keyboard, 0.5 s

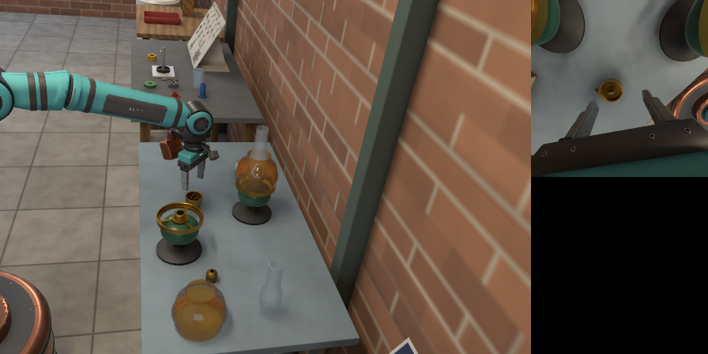R -131 881 1340, 0 100 0, -46 0 -89, 77. Camera 1001, 6 53 85, 99 -12 0

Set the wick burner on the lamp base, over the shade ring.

> d4 f30 w17 q4
